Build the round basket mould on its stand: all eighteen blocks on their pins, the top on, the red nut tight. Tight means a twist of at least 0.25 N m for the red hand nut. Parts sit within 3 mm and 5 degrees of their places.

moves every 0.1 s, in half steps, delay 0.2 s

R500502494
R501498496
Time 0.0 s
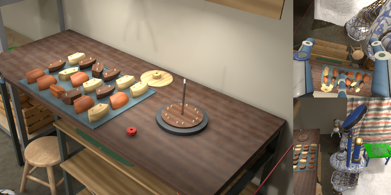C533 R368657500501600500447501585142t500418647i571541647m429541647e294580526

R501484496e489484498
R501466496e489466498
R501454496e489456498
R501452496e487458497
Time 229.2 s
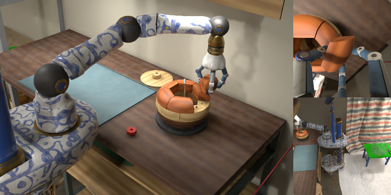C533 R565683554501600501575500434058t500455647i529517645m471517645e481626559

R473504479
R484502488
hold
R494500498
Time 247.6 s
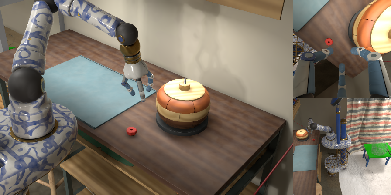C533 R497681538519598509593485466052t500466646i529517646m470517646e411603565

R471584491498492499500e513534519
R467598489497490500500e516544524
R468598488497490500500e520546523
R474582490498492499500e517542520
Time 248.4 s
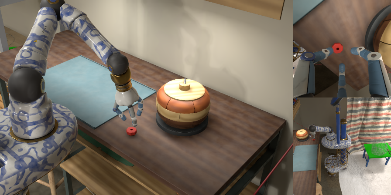C533 R488709537519598509595484474052t500466646i529517646m470517646e414612570

R496504499
hold
hold
hold
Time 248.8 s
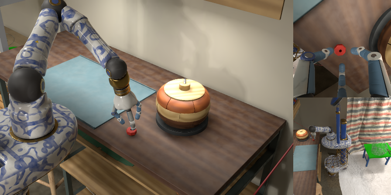C533 R487713536519598509596484475052t500466646i529517646m470517646e414614571

R500512497
R500526497
R500538497502500501500
R500542497
R498538499e515536513
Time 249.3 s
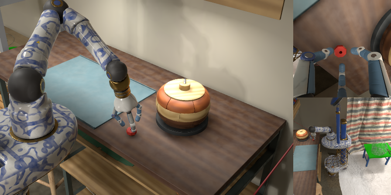C533 R487716536518598509596484475052t500466646i529517646m470517646e416615571

R498528499
R498514499
hold
hold
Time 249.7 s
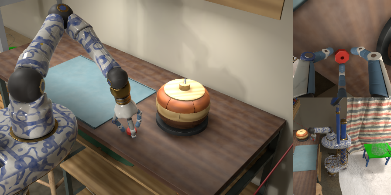C533 R487723537518598510596485475052t500466646i529517646m470517646e419621573

hold
hold
hold
R498502499
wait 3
Rt500505500i496498500m504498500
Rt500510500i491495500m509495500
Rt500508500i493496500m507496500
Rt500503499i495497498m505497498
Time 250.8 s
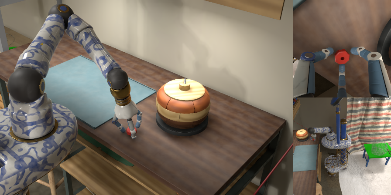C533 R487723537518598510596485475050t500467646i529516646m471516646e419621573

Rt500508497i489494495m511494495
Rt500514494i483490491m518490491
R498500499
Ri484492493
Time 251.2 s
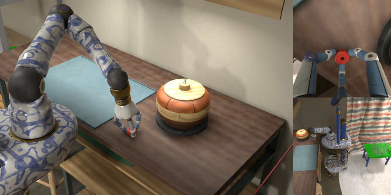C533 R487723537518598510596485475037t500473646i523513646m476513646e419621573

R498492499m517490492
R501480498
R506456500
R514426505e484464488
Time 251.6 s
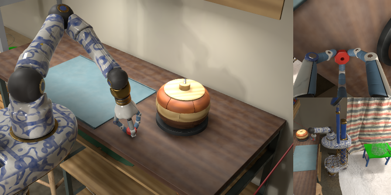C533 R487722537518598510596485475034t500475645i521512645m477513645e419620573

R526400510e479458484
R535384515e483458483
R545376518e495464482
R552376522e506472484
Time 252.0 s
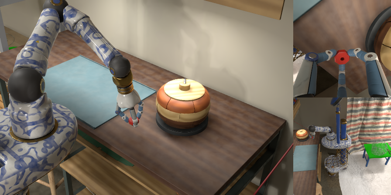C533 R490708538518598510596485475034t500475645i521512645m477512645e415612570

R564390527e525486487
R579408535e549502493
R593428542e572514494
R607446548e590524491
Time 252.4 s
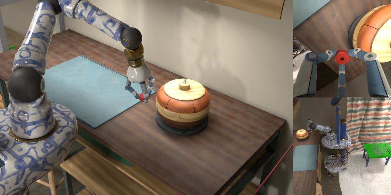C533 R501683543518598510596485475034t500475645i521512645m477512645e415604565

R608462550e598532488
R602478547e598538485
R586490541e588540484
R566500531
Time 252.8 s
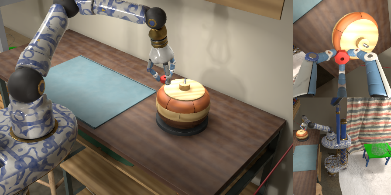C533 R522671552517598509596485475034t500475645i521512645m477512645e430606563

R545504521
R526506512
R512504505
R504502501
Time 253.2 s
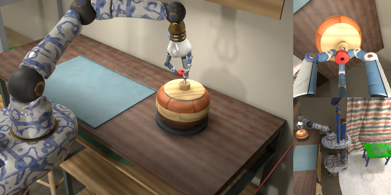C533 R537669559518598509596485475034t500475645i521512645m477512645e443611560

hold
hold
hold
hold
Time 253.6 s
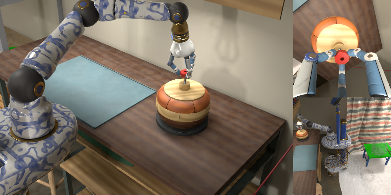C533 R539669560518598509596485475034t500475645i521512645m477512645e445612559

Rt500513495i485493494m517489492
hold
R497506500497502503500
R499510502496502507500
R498512499496500507500
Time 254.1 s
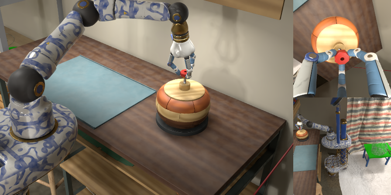C533 R539669560518598509596485475034t500475646i521512645m477512645e445612559

R497512497
R497510497
R497508497
hold
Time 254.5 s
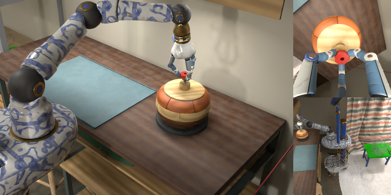C533 R539672561514599507596488475034t500475646i521512645m477512645e447614558

hold
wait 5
R497504497i486492494
R497510497
R497512497
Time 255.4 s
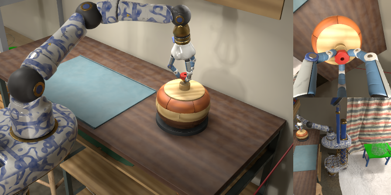C533 R539673561514599507596488475034t500475646i521512645m477512645e447614559

R497512497
hold
hold
hold
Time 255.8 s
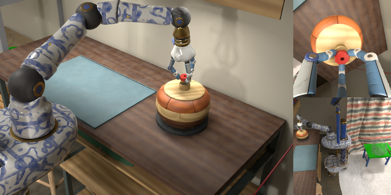C533 R539674561514599507596488475034t500475646i521512645m477512645e447615559

Rt500510496i489494496m513492494
R495500496500498500500t500503499i496498499m505497499
R495500496500494500500t500499500i501500500m499500500
R497502497498488499500t500499500i501500500m499500500
R497502497494466498500t500498500i501500500m498501500e515516498
R497500497491440498500t500498500i501501500m498501500
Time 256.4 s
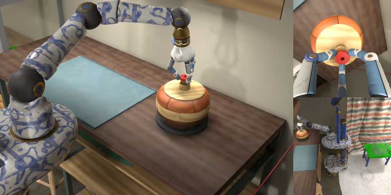C533 R539675561514599508596488477036t500474646i523513646m477513646e447614559

R497498497487414499500t500494500i505503500m495503500
R498498496484394500500t500494500i506504500m495504500e529508485
R500498497483384501500
R500498497485382502500t500497501i503502501
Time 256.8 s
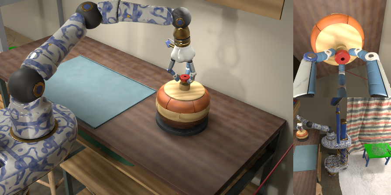C533 R539675560513599507598486516042t500471646i525514646m473514646e448613558

R500498497488382505500e540514476
R498498496488382508500
R497500497489382506500m500500501
R498498496493382505500e534514479
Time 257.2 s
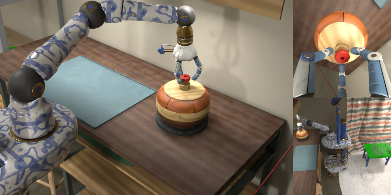C533 R540674560507600504553493584053t500465647i530517647m470517646e452612554

R498498496496382505500
R497500497497382503500
R497500497499382502500e519508487
R494500498500384500500
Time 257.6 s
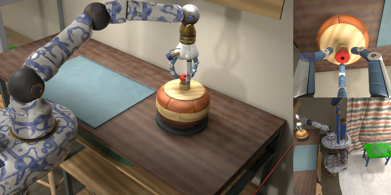C533 R540674560501600500472500596054t500465647i530517647m469518647e456612550

R496500499500400500500
R497500497500422500500e518514492
R498500496500454500500
R497502497500480500500
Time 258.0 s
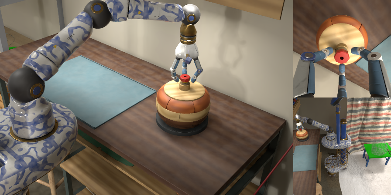C533 R539674560500600500412501547054t500465647i530517647m470517647e456609548

hold
hold
R496500499501490498500t500503500i497498500m503498500
R494502500503482500500t500509500i492496500m508496500
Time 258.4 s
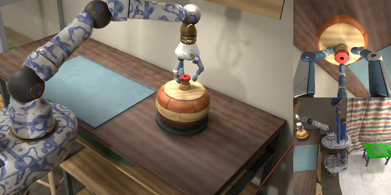C533 R540674560500600500404500527054t500465647i530517647m470517647e457609547

R496502499502486501500t500502499i497498499m503498499
R497502497500496500500t500507498i491495497m510495497
R497500497500506500500t500504500i497498500m504498500
R494500498500516500500t500503501i497498501
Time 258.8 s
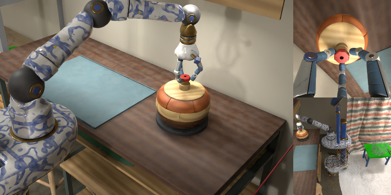C533 R539674560500600501402500519044t500470647i526515647m474515647e457608547

R495500496500538500500t500501499i497499499m502499499
R497502497500560500500t500507496i490495495m510494495
R497502497500586500500t500513494i483492491m516489491e514536512
R497500497501604498500t500513495i482492492m517488491
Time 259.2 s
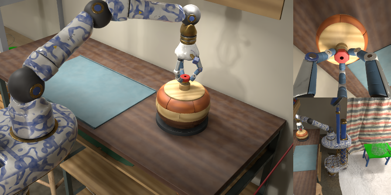C533 R539674560500600500405500531037t500472647i523512647m478514647e457608547

R496500499498614499500
R497498497500616500500i483494493
R497498497500614500500e515534508
R497500497500614500500
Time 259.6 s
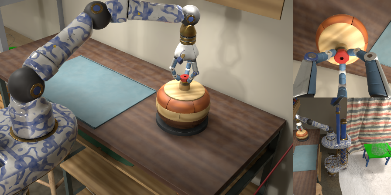C533 R539675560501600501447500585034t500474645i522511645m479513645e456611549

R497500497500616500500t500511496i483494492
R498500496500616500500e513532503
R497500495500616500500
R497498495500616500500
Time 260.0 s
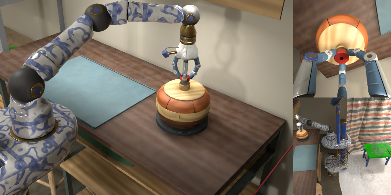C533 R539675561501600501526499597034t500474645i522511645m479513645e456613551

R497500495500616500500e517532502
R495500496498616499500
R495500496500616500500i482494492m516487492
R495500496501616498500e517528502
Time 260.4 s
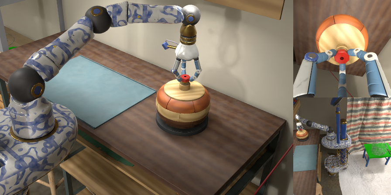C533 R540675561501600501589499546034t500475645i522512645m479514645e456616553

R495500493501616498500
R494500495500616500500
R494500495500616500500e518526497
R494500495500616500500i482495492m516487491e517528499
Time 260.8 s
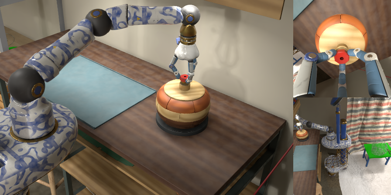C533 R540675561501600500594499466034t500475645i521512645m478513646e456619555

R494500495500616500500e517526496
R494500495500616500500e518524495
R493500496500616500500e515520495
R493500496500616500500e515520495
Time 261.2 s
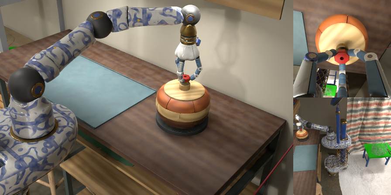C533 R540675560501600500538500408034t500475645i521512645m478513646e456622555

R493500496500616500500e515522495
R494500498500612500500e517522493
R494500498500598500500
R494500498500576500500
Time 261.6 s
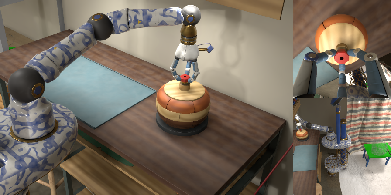C533 R540675560500600500467500405034t500474645i521512645m478513646e457624556

R494500498500548500500
R496500499500522500500
hold
hold
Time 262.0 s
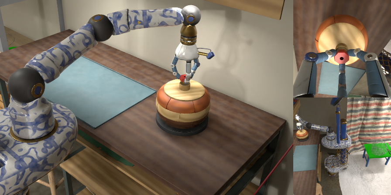C533 R540675560500600500416500445034t500474645i521512645m478513646e457624556

Rt500508497i486496495m513491494
R494500498500496500500t500503499i495499498m505497498
R494500498500492500500t500499500i501500500m499500500
R496500499500486500500t500499500i501501500m499501500
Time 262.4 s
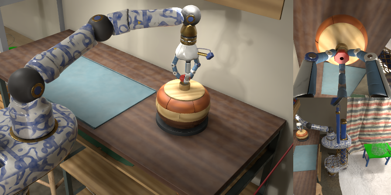C533 R540675560500600500415500448034t500474645i521513645m478513646e457625556

R496500499500466500500t500499500i501501500m499501500
R496500499500440500500t500498500i502501500m498501500e512512492
R494500498500412500500t500496500i504502500m496503500
R495502496500392500500t500495500i505503500m496503500
